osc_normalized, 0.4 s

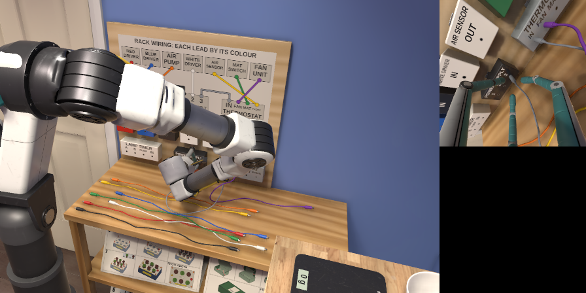R 629 -244 851, 85 -3 -52, -52 2 -85, 42, tips 0 -27 200, 25 14 200, -24 14 200. Base. Camera -521 -507 1629, 86 12 -50, 17 -99 4

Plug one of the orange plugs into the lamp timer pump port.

[-0.249, 0.136, 0.187, -0.018, 0.027, 0.141, 0.52, 0.000, 0.000, 0.000, 0.000, 0.000, 0.000, 0.000, 0.000, 0.000, 0.000, 0.000, 0.000]
